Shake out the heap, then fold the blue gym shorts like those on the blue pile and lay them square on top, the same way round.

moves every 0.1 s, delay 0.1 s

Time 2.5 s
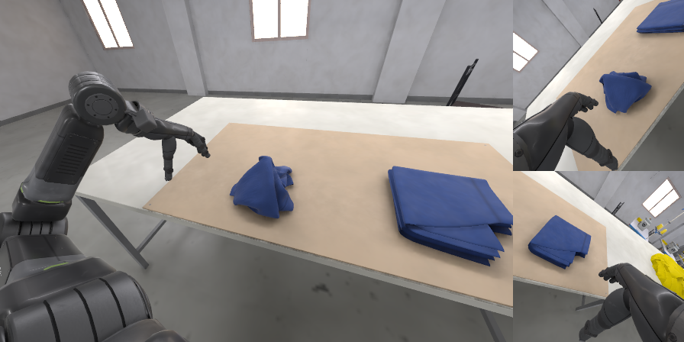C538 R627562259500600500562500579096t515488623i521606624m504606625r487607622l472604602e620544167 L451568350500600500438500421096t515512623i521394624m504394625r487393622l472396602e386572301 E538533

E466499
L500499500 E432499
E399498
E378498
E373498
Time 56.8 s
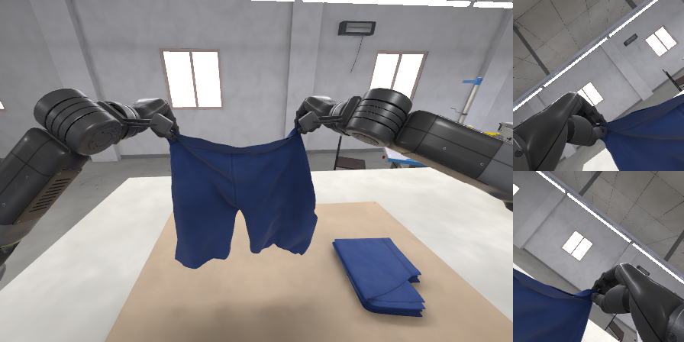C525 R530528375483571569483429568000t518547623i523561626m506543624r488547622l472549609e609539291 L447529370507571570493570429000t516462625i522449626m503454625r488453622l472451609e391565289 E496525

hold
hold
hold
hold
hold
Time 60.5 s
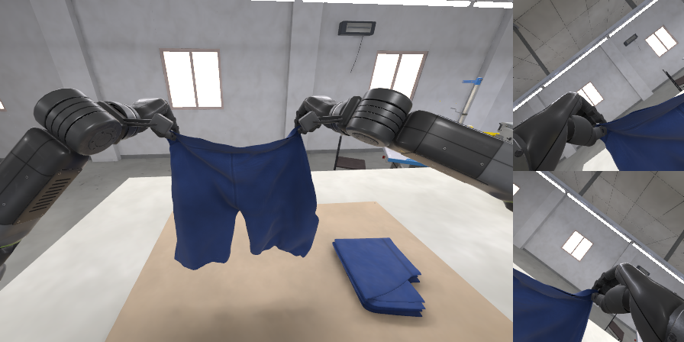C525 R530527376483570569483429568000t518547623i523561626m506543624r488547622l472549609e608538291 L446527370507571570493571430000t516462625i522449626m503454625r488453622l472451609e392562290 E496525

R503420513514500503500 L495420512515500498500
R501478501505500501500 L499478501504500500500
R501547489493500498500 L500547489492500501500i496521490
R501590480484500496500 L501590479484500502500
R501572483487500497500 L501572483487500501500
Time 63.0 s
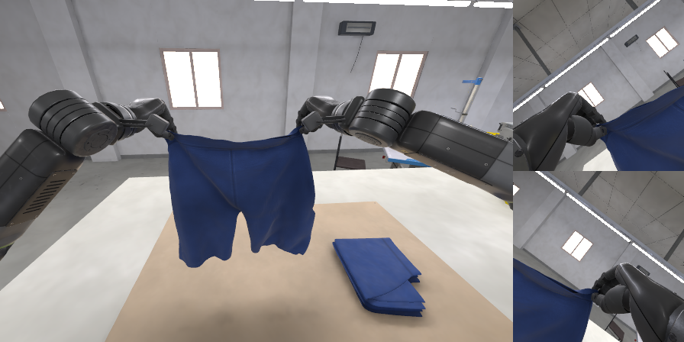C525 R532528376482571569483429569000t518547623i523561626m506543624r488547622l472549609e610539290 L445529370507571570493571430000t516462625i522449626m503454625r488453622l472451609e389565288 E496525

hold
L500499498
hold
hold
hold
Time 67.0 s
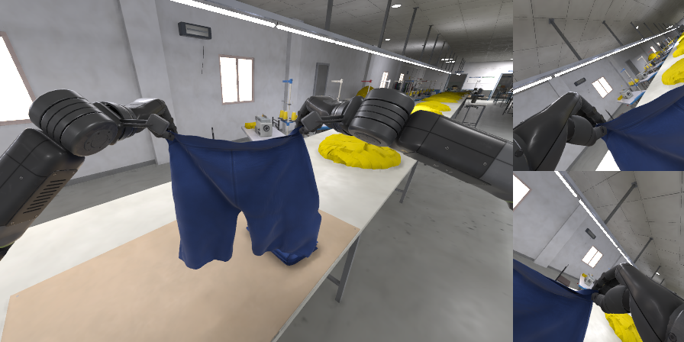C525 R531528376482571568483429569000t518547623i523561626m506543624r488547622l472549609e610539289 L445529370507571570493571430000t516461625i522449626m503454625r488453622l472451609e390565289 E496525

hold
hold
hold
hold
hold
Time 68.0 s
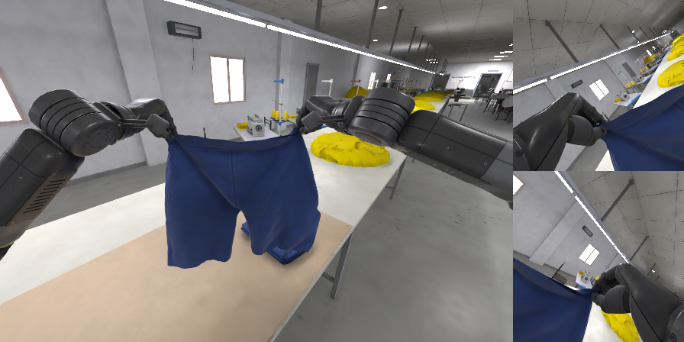C525 R532528376482571568483429569000t518547623i523561626m506543624r488547622l472549609e610539290 L445529370507571570493571430000t516461625i522449626m503454625r488453622l472451609e389565288 E496525

hold
hold
hold
hold
hold
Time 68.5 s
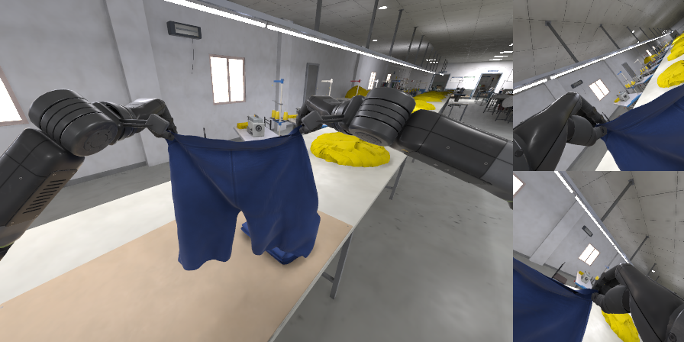C525 R532528376482571568483429569000t518547623i523561626m506543624r488547622l472549609e610539290 L445529370507571570493571430000t516461625i522449626m503454625r488453622l472451609e389565288 E496525

hold
hold
hold
hold
hold
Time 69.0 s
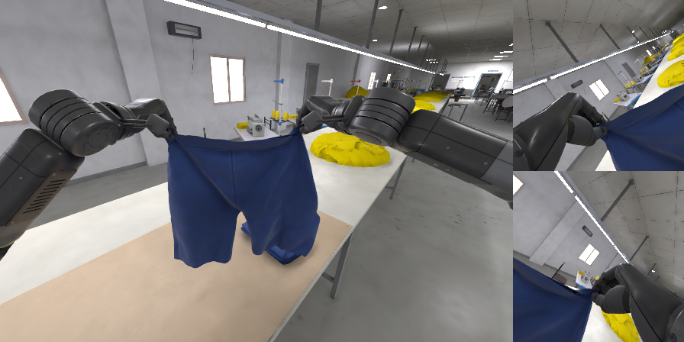C525 R532528376482571568483429569000t518547623i523561626m506543624r488547622l472549609e610539290 L445529370507571570493571430000t516461625i522449626m503454625r488453622l472451609e389565288 E496525

hold
hold
hold
hold
hold
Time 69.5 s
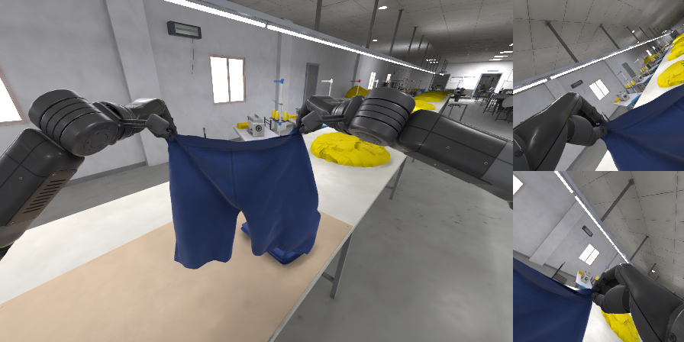C525 R532528376482571568483429569000t518547623i523561626m506543624r488547622l472549609e610539290 L445529370507571570493571430000t516461625i522449626m503454625r488453622l472451609e389565288 E496525

hold
hold
hold
hold
hold
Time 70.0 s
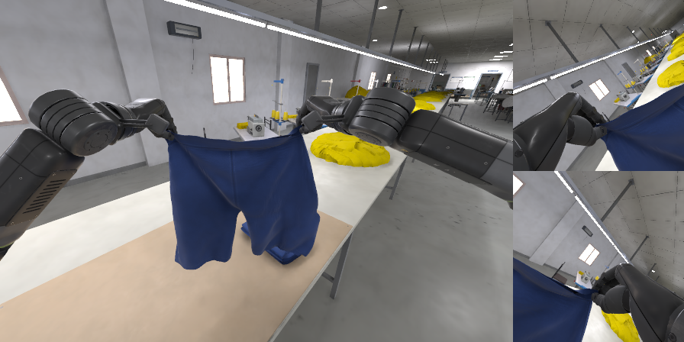C525 R532528376482571568483429569000t518547623i523561626m506543624r488547622l472549609e610539290 L445529370507571570493571430000t516461625i522449626m503454625r488453622l472451609e389565288 E496525

hold
hold
hold
hold
hold
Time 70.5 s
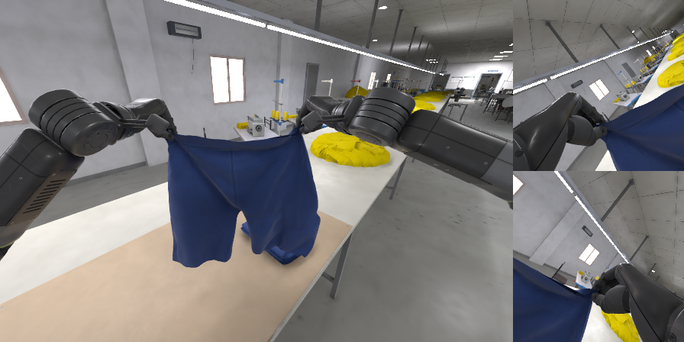C525 R532528376482571568483429569000t518547623i523561626m506543624r488547622l472549609e610539290 L445529370507571570493571430000t516461625i522449626m503454625r488453622l472451609e389565288 E496525

hold
hold
hold
hold
hold
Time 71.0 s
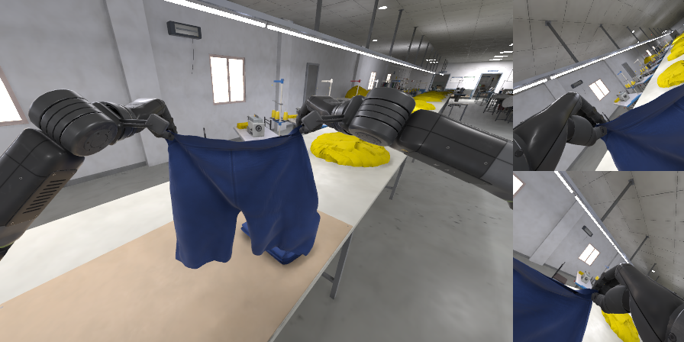C525 R532528376482571568483429569000t518547623i523561626m506543624r488547622l472549609e610539290 L445529370507571570493571430000t516461625i522449626m503454625r488453622l472451609e389565288 E496525

hold
R499499497 L498499506501501500500
R498499495500500501500 L496499514502502500500
R497499494501501502500 L496499520502502500500
R496499494501501502500 L496499522502503500500
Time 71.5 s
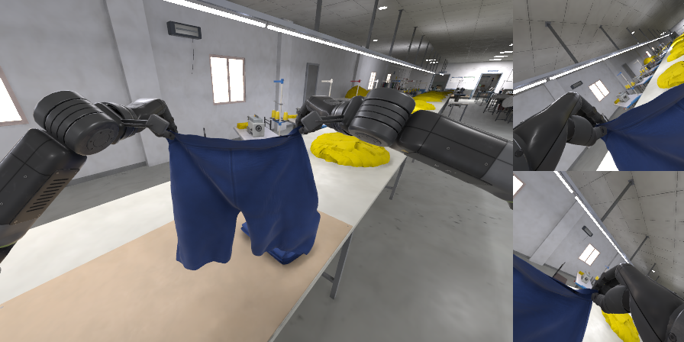C525 R531528375482571568484429569000t518547623i523561626m506543624r488547622l472549609e610539290 L444529374508570571492572431000t516461625i522449626m503454625r488453622l472451609e390566289 E496525

R495499493501500502500 L495499525503503499500
R493499492501500503500 L495499527503504499500
R492498492501501503500 L496499530503504499500
R491499492501501503500 L497499531503504499500
R490499492501501503500 L499499532504504499500
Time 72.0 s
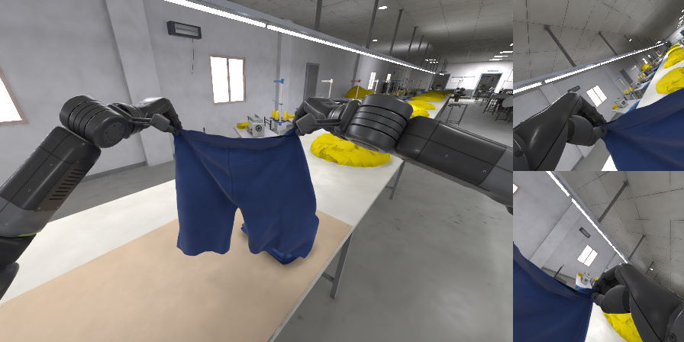C525 R527528372479568570488427568000t518547623i523561626m506543624r488547622l472549609e609540291 L443529389514567573488574434000t516461625i522449626m503454625r488453622l472451609e395566292 E496525

R488499492501501503500 L499499532504504500500
R487499492501501503500 L500499532504504500500
R486499492501501503500 L501498531504504499500
R485499493502500503500 L503499530503504499500
R485499494502500503500 L503498529503504499500
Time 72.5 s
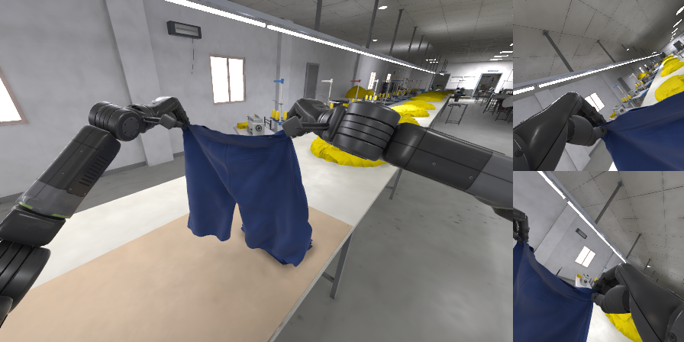C525 R521529368477566572493426566000t518547623i523561626m506543624r488547622l472549609e605540294 L443529407521562575484578440000t516461625i522449626m503454625r488453622l472451609e405562298 E496525

R486499495501501503500 L504499527503503499500
R485499495501501502500 L504499526503503500500
R485499495501500502500 L505499523503503500500
R486499496501500502500 L504497520503503500500
R488498496501501502500 L504498517503502500500
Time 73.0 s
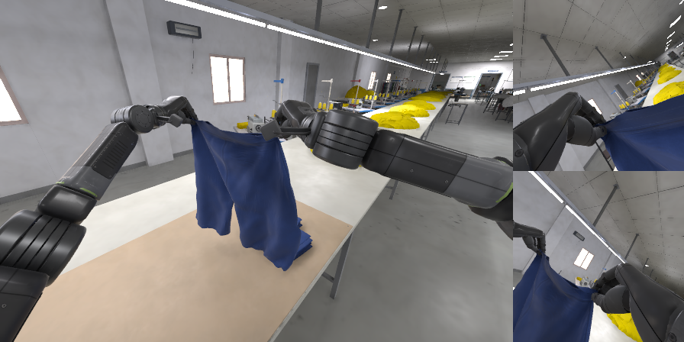C525 R513529367474563573497424565000t518548623i523561626m506543624r488547622l472549609e600540298 L446529422526559576481581444000t516461625i522449626m503454625r488453622l472451609e419555304 E496525

R490498497501501502500 L504499513502502500500
L503500506
R498499498 L502499500501500500500
hold
hold
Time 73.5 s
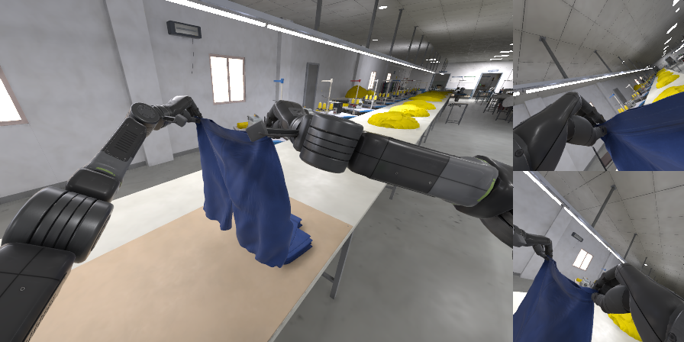C525 R509529366474562574499423564000t518548623i523561626m506543624r488547622l472549609e597539299 L447529427529557577480582446000t516461625i522449626m503454625r488453622l472451609e427549305 E496525

hold
L499499497
R501500498 L500500497
R501505498e500509501 L500505497e504505501
R500513498e499520503 L500513497e506515502
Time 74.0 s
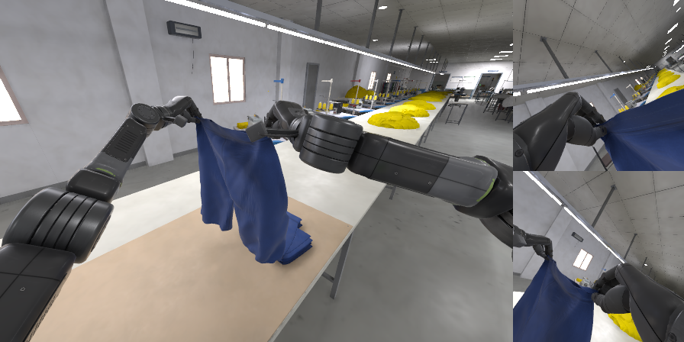C525 R509529366474562574499423564000t518548623i523561626m506543624r488547622l472549609e597540300 L447529427529557577480582447000t516461625i522449626m503454625r488453622l472451609e427549305 E496525

R500522499e498530504 L501523497e506526503
R500525499500500500500e499532505 L501526497e503532503
R500527499e499533505 L500529498500500500500e502535503
R499521499e499526504 L499522498e502527503
R499516498e500522502 L500517497e501523503
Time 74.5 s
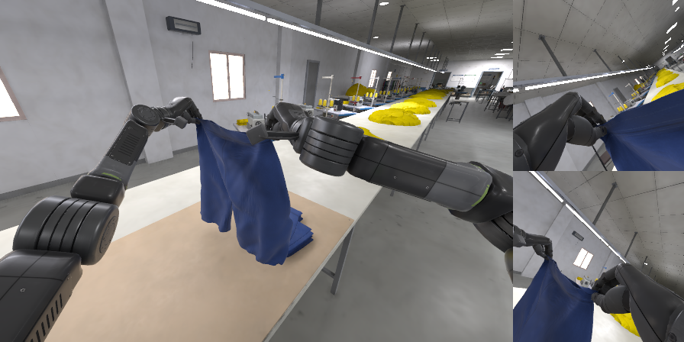C526 R509531366474563573499424565000t518548623i523561626m506543624r488547622l472549609e597545301 L447532427529557577480582446000t516461625i522449626m503454625r488453622l472451609e429555306 E496525

R500517498e499523503 L500517496e501525504
R500515498e499521503 L500514497e502521503
R500510498e498518504 L501509497e502517504
R500503497e498513503 Le503510503
L500498496
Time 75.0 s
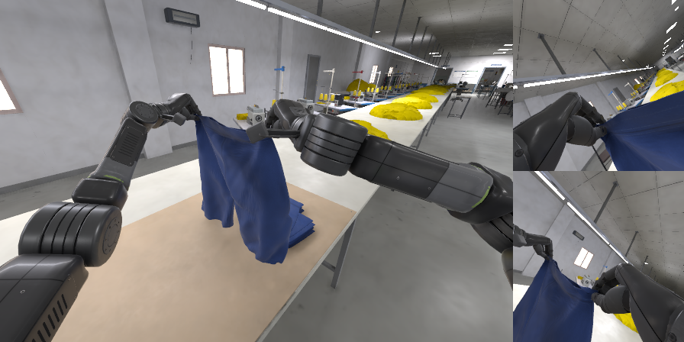C527 R509529363474562574499424565000t518548623i523561626m506543624r488547622l472549609e596544300 L447529424529557577480582446000t516461625i522449626m503454625r488453622l472451609e429555305 E496525

L500495496
L499499497
hold
hold
E511509
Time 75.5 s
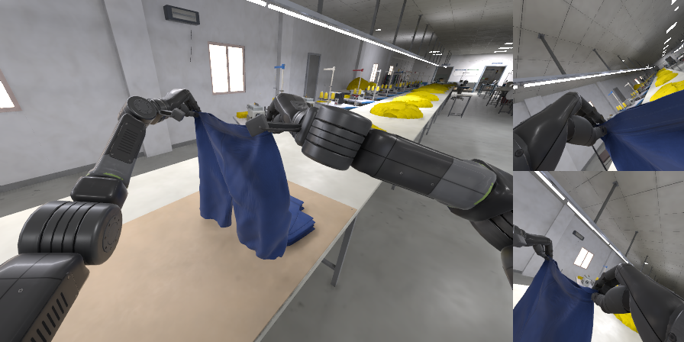C527 R509528363474562574499424564000t518548623i523561626m506543624r488547622l472549609e596544300 L447528424529557577480582446000t516461625i522449626m503454625r488453622l472451609e430555305 E496525

E532525
E553541
E557545
E541532
hold
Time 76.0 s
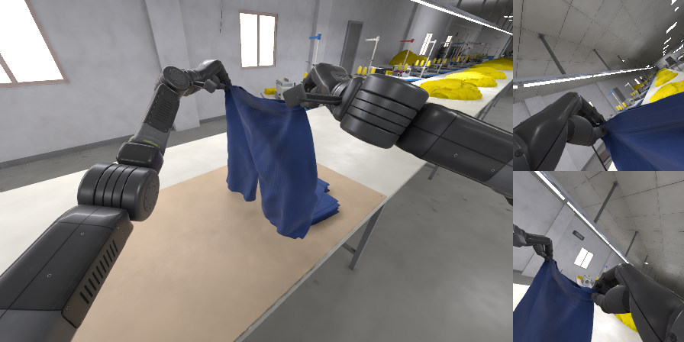C535 R536524359489562577512424563000t518548623i523561626m506543624r488547622l472549609e609540281 L487524431543557570470582451000t516461625i522449626m503454625r488453622l472451609e446551318 E507534

hold
hold
hold
hold
hold
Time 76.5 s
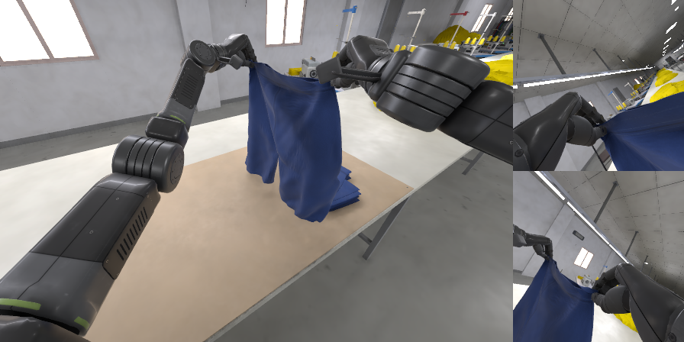C538 R542524358492562578515424563000t518548623i523561626m506543624r488547622l472549609e612539276 L497524432546557568468582453000t516461625i522449626m503454625r488453622l472451609e451550321 E510536

hold
hold
hold
hold
hold
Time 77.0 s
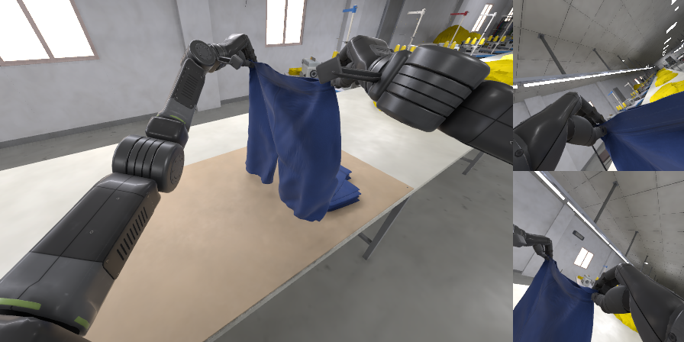C538 R542524358492562578515424563000t518548623i523561626m506543624r488547622l472549609e612539276 L497524432546557568468582453000t516461625i522449626m503454625r488453622l472451609e451550321 E510536

hold
hold
hold
hold
hold
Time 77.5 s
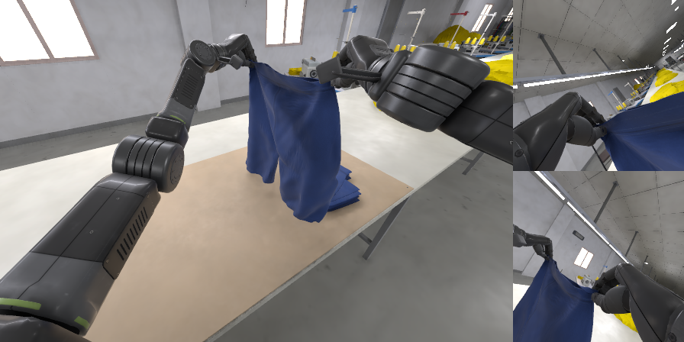C538 R542524358492562578515424563000t518548623i523561626m506543624r488547622l472549609e612539276 L497524432546557568468582453000t516461625i522449626m503454625r488453622l472451609e451550321 E510536

hold
hold
hold
hold
hold
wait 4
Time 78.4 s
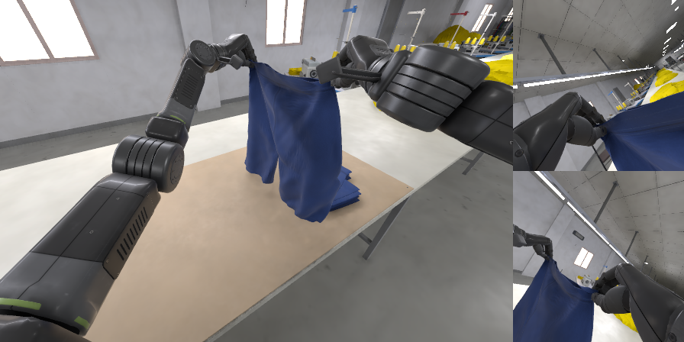C538 R542524358492562578515424563000t518548623i523561626m506543624r488547622l472549609e612539276 L497524432546557568468582453000t516461625i522449626m503454625r488453622l472451609e451550321 E510536

hold
hold
hold
hold
hold
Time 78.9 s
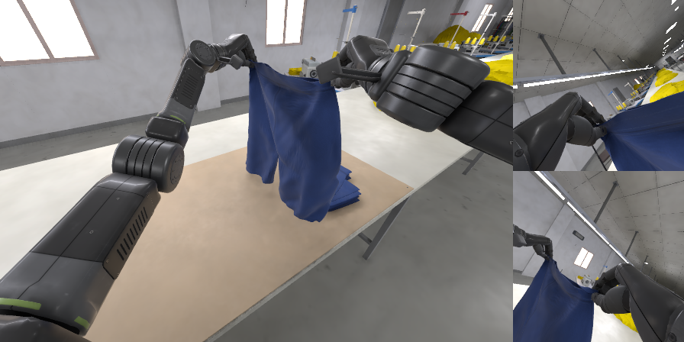C538 R542524358492562578515424563000t518548623i523561626m506543624r488547622l472549609e612539276 L497524432546557568468582453000t516461625i522449626m503454625r488453622l472451609e451550321 E510536

hold
hold
hold
hold
hold
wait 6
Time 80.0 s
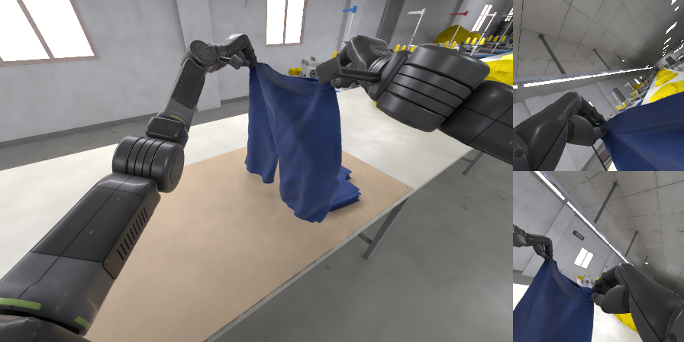C538 R542524358492562578515424563000t518548623i523561626m506543624r488547622l472549609e612539276 L497524432546557568468582453000t516461625i522449626m503454625r488453622l472451609e451550321 E510536

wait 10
R498508497501500500500 L497508496499501501500
R496519495502500500500 L495518495498501502500
R494525495503500500500 L493524495497501502500
R492523494 L493522494497501502500
R488521491500500500500 L487520490497502502500
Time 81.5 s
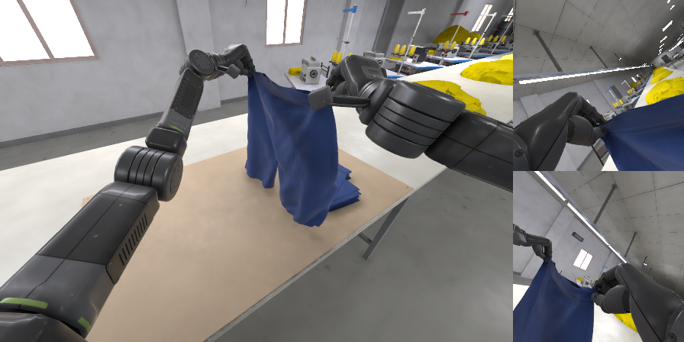C538 R540533356493560580515422560000t518548623i523561626m506543624r488547622l472549609e612545276 L495533430546561565465579450000t516461625i522449626m503454625r488453622l472451609e448558321 E510536

R482518488498500500500 L483518487497503502500
R479517486497500500500 L479517486497503502500
R479517486496500501500 L478517486497503502500
R480517487496500501500 L479517486497503502500
R480517487496500501500 L480517487497503502500
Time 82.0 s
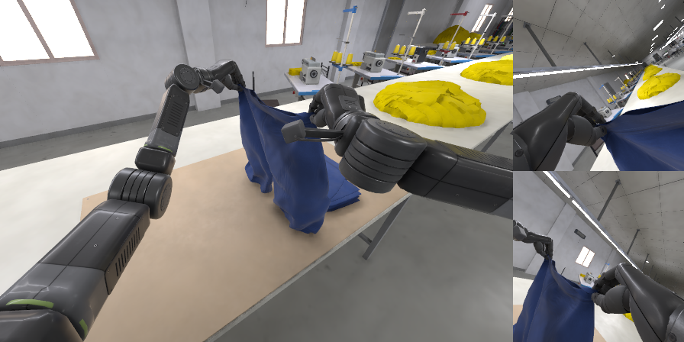C538 R531543350492564576516425564000t518548623i523561626m506543624r488547622l472549609e607547282 L485543424546566559459575448000t516461625i522449626m503454625r488453622l472451609e439570320 E510536

R480517487496500501500 L481516487497503502500
R480517486496500501500 L480517487497503503500
R480517486496500501500e485500511 L480517486497503503500
R480517487497500501500e486491509 L480516486497503502500
R481518487497500500500e487482507 L481518487497503502500
